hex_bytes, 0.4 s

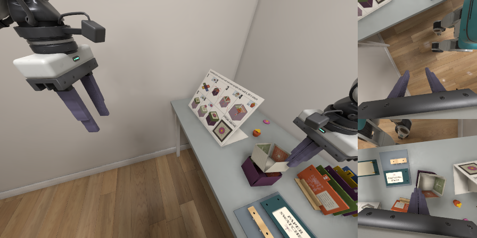R 363 355 198, 1 100 0, -5 0 100, 0. L -220 213 246, 0 100 0, 5 0 -100, 54. Base. Camera 1314, 0 65 76, 100 0 0

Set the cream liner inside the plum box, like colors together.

82180AA17800800800FFF800800800800800800931800800800
